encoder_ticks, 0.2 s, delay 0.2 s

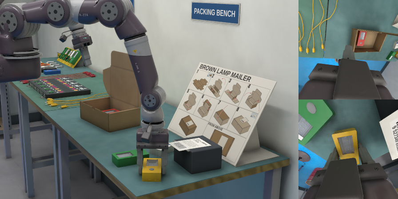R joints 52 78 -2 86 0 18 -105, 328 -530 18, -1 1 -100, 80 -60 -1, 62. L joints 11 36 15 100 37 28 -45, 492 207 225, 16 -26 -95, -3 -97 26, 0. Torso joints 830. Base. Camera -365 -1501 546, 56 79 -25, 82 -57 0
2639,2937,2028,3024,2048,2256,849,62,2174,2454,2218,3184,2474,2368,1537,0,830,0,0,2048

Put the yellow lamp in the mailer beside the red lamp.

2637,2934,2030,3028,2048,2251,851,62,2174,2454,2217,3183,2473,2368,1537,0,830,0,0,2048
